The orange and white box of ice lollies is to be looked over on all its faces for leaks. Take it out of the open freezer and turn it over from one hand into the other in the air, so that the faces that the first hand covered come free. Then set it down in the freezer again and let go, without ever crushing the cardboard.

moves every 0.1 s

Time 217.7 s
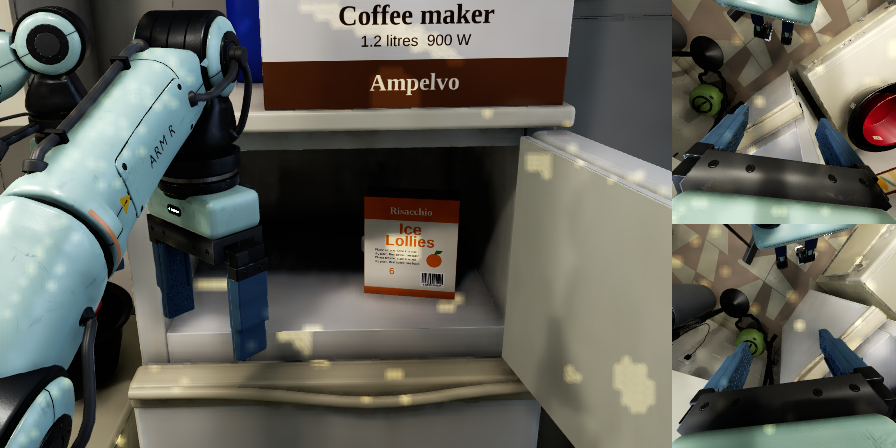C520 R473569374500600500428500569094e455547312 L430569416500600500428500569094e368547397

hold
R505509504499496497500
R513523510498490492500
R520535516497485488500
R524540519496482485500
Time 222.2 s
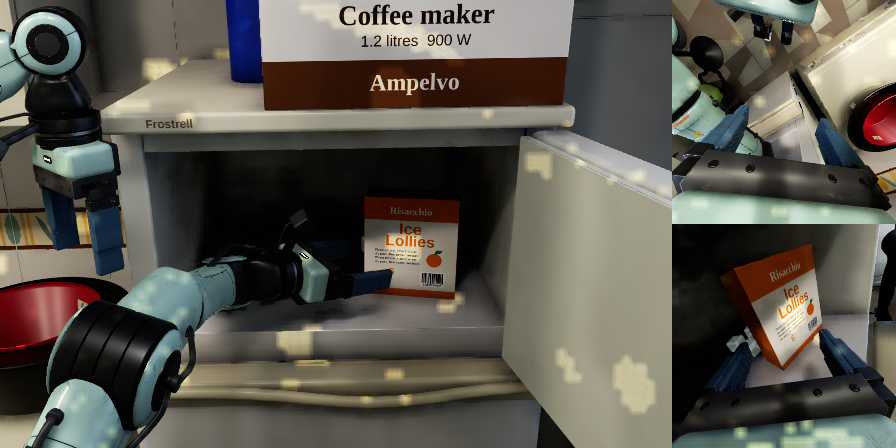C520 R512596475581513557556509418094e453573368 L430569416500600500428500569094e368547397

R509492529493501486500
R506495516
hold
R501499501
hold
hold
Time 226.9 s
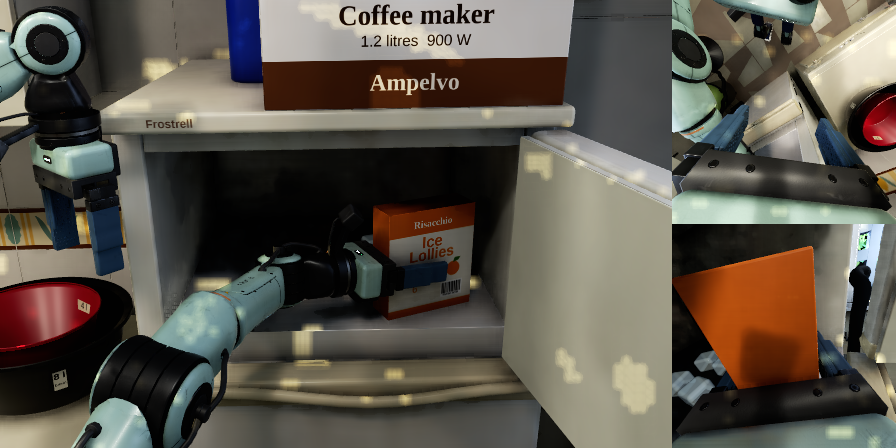C520 R534594470591507541541500409073e458586375 L430569416500600500428500569094e368547397

R501500500500500500497
hold
R500500500500500500497
hold
R500501500500500500497
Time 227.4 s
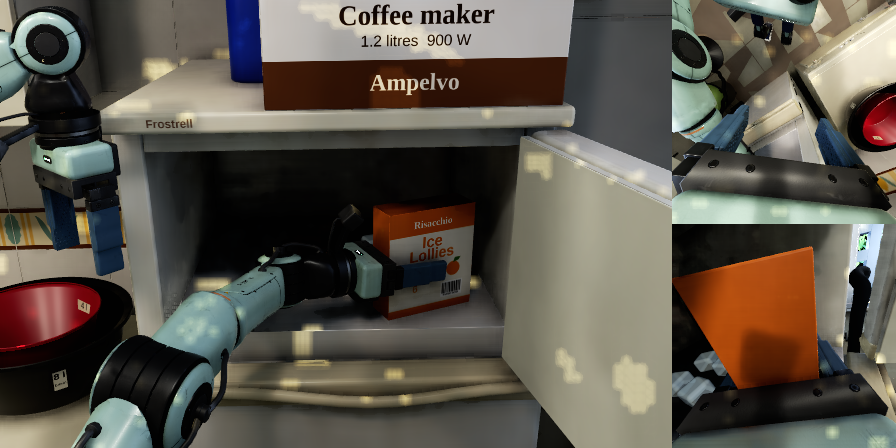C520 R534594470591507541541500409067e458586375 L430569416500600500428500569094e368547397

hold
R500500500500500500497
hold
R500500500500500501497
hold
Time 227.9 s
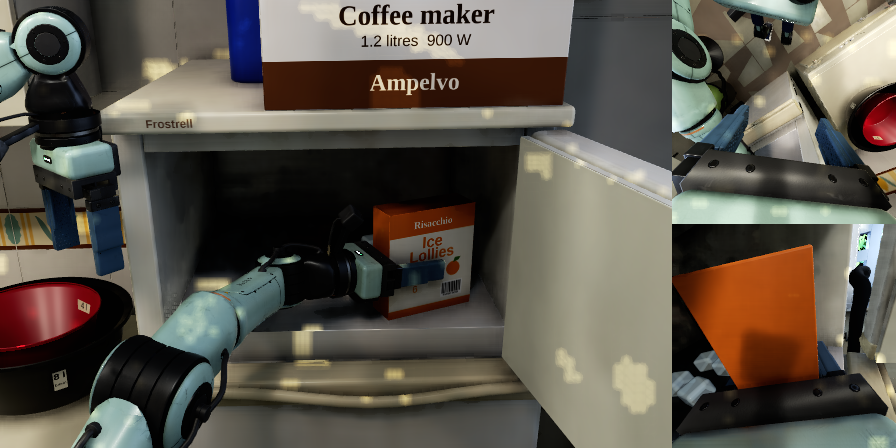C520 R534595470591507541541500409058e458586375 L430569416500600500428500569094e368547397

R501500500500500500497
hold
R501500500500500500497
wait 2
R500500500
R498495499
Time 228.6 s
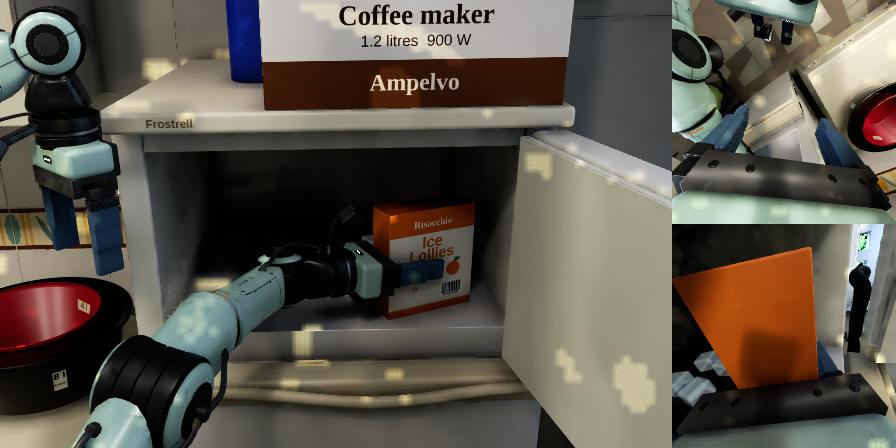C520 R534594470591507541541500409054e458586375 L430569416500600500428500569094e368547397

R495490498
R492484497
R491481496
R493485497
hold
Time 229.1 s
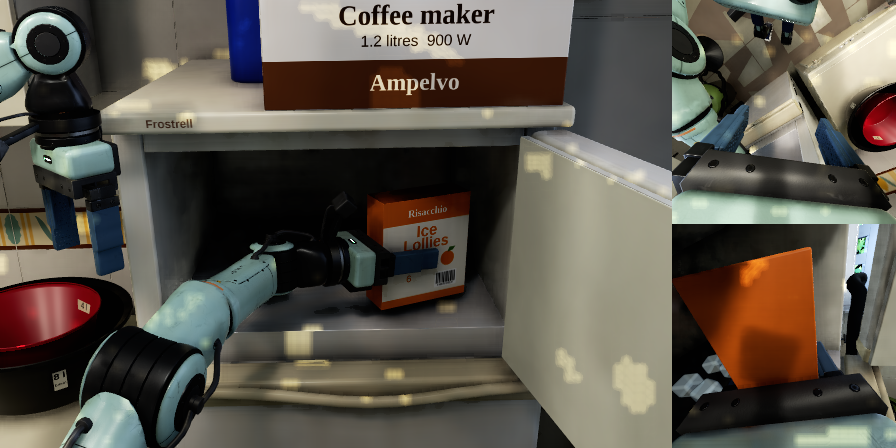C520 R532589469591507541541500409054e457582374 L430569416500600500428500569094e368547397

hold
hold
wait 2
R500494491505498505500
R500490484510497510500
R500485477514495515500
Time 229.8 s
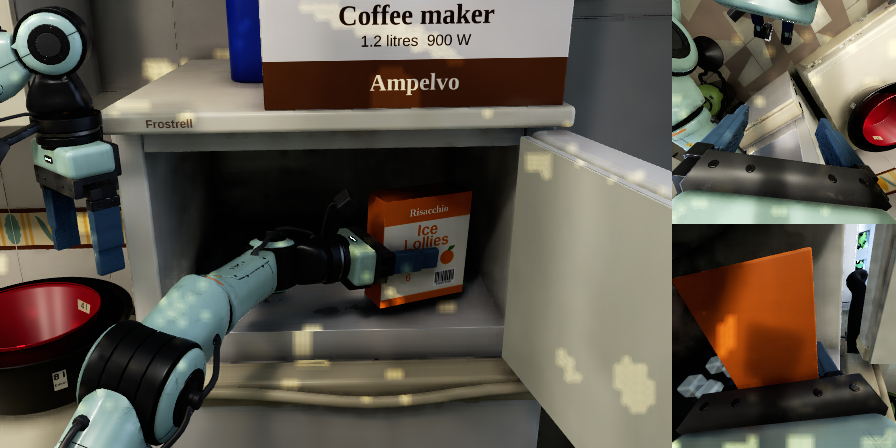C520 R532588467590510542542506409054e457578370 L430569417500600500428500569094e368547397

R498485477515494517500e513466462
R497487479515494519500
R496489483513494520500 L500501500500501499500
R494492487512494520500 L502507498500503495500
R492494491511494521500 L503514495500506490500
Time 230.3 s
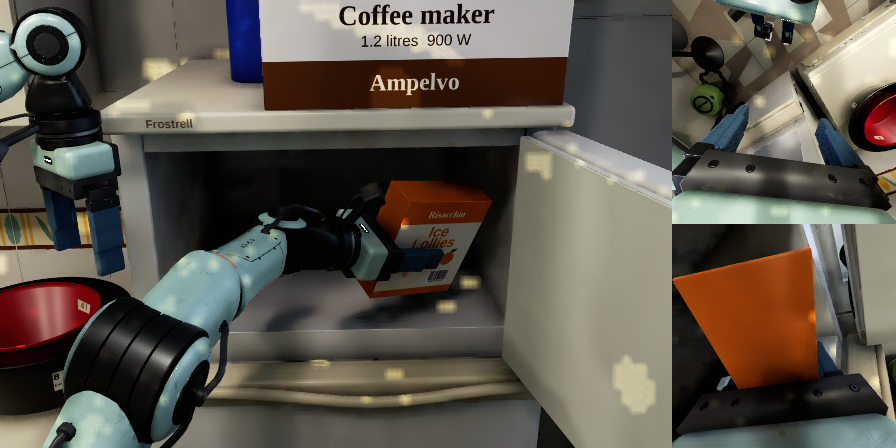C520 R531584459581524553543535417054e462566356 L430570416501600500428501570094e367547397

R490497494509494521500 L505519494499508487500
R489498496508495522500 L505520494499509485500
R488500499507495522500 L507520495499509484500
R488501500506496523500 L507519495499509484500
R487503501506496523500 L508518496499510484500
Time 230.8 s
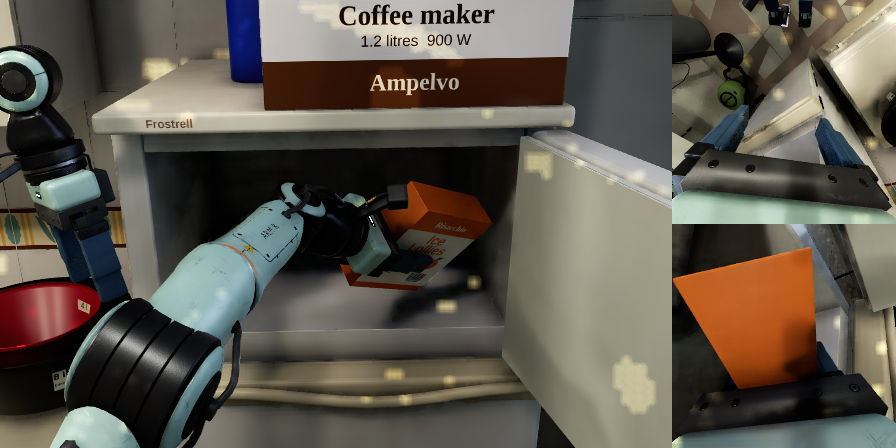C520 R527584458567542562534557425054e466564349 L433578414521598498439515578094e353548395

R486504501505496523500 L508516497499510485500
R486505500505496523500 L509513499499510485500
R486505499504496523500 L510511500498510485500
R486506497504496524500 L511508501498510485500
R485505496504496524500 L512507502498511485500
